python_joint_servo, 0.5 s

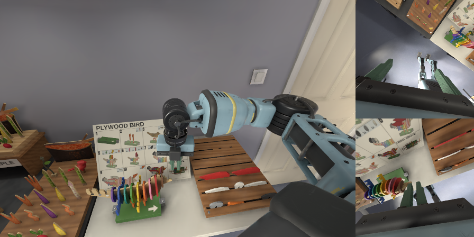R joints 107 45 -89 114 -90 91 -82, 435 -193 200, 1 0 -100, -50 -87 -1, 10. L joints 7 132 38 111 137 -94 41, 344 304 460, 0 0 -100, 0 -100 0, 110. Torso joints 478. Base. Head -28 32. Camera 142 -43 601, 74 -40 -53, -48 -88 0
right.servo_j([1.870, 0.791, -1.554, 1.983, -1.567, 1.583, -1.428])
right.gripper.move(0.010)
left.servo_j([0.118, 2.300, 0.666, 1.936, 2.385, -1.632, 0.712])
left.gripper.move(0.110)
torso.move(0.478)
base.move(0.000, 0.000, 0.000)
head.move(-0.497, 0.561)

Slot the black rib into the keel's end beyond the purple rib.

right.servo_j([1.834, 1.121, -1.605, 2.181, -1.622, 1.526, -1.195])
right.gripper.move(0.028)
left.servo_j([0.120, 2.301, 0.667, 1.936, 2.386, -1.634, 0.713])
